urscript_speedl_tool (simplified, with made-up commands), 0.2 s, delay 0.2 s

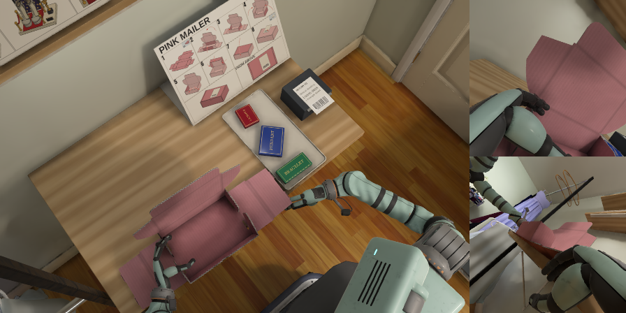R 175 1402 384, -72 66 -19, -64 -75 -17, 32, tips 13 17 104, 18 62 105, 3 61 105. L -156 1286 232, 66 12 75, 74 8 -67, 80, tips 19 11 101, 18 -81 105, 4 -81 105. Base. Camera 2222, 0 93 37, 100 0 0

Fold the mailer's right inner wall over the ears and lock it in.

right: speedl(in_tool([0.016, 0.166, -0.057, 0.00, 0.01, -0.02]), a=5)
right: rq_move(154)
right: set_thumb([0.000, 0.000, 0.000])
right: set_index([0.000, 0.000, 0.000])
right: set_middle([0.000, 0.000, 0.000])
left: speedl(in_tool([-0.001, -0.003, 0.001, 0.00, 0.00, 0.00]), a=5)
left: rq_move(2)
left: set_thumb([-0.005, 0.001, -0.001])
left: set_index([0.000, 0.000, 0.000])
left: set_middle([0.000, 0.000, 0.000])
set_base([0.000, 0.000, 0.00])
